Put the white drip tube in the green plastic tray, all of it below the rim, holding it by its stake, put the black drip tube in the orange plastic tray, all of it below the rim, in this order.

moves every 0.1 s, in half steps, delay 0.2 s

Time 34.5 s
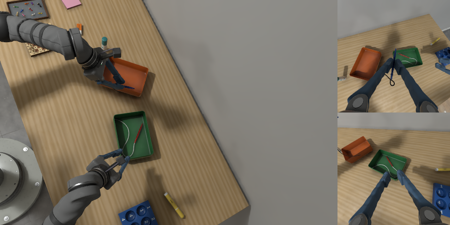C566 R520756302546572552574502433022e442742208 L516730366561579493490499401005e412720402

L544472555
L531480538500500496500
L517490519
hold
hold
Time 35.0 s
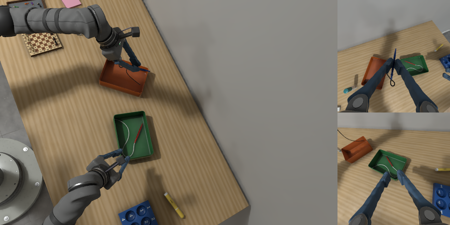C566 R520756302546572552574502433022e442742208 L526724378562578493488500401005e415713400

hold
hold
hold
hold
hold
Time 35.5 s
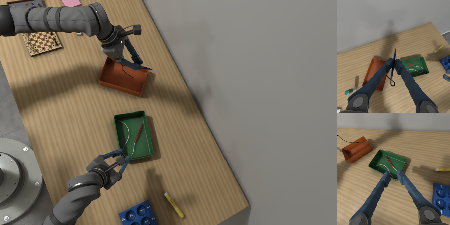C566 R520756302546572552574502433022e442742208 L527723379563578493488500401005e415713400

hold
hold
hold
hold
hold
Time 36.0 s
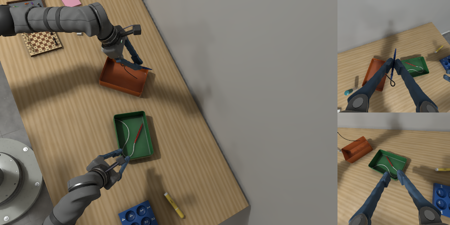C566 R520756302546572552574502433022e442742208 L527723379563578493488500401005e415713400

hold
hold
hold
hold
hold
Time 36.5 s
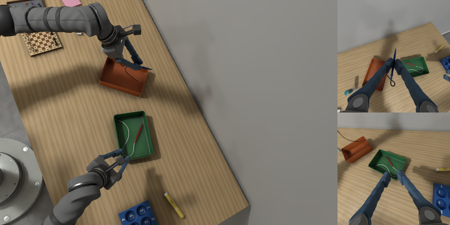C566 R520756302546572552574502433022e442742208 L527723379563578493489500401005e415713400

hold
hold
hold
hold
hold
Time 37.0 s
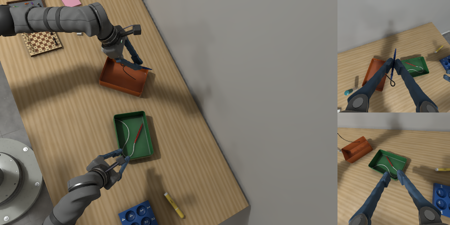C566 R520756302546572552574502433022e442742208 L527723379563578493489500401005e415713400

hold
hold
hold
hold
L500510500
L500522500500502502500
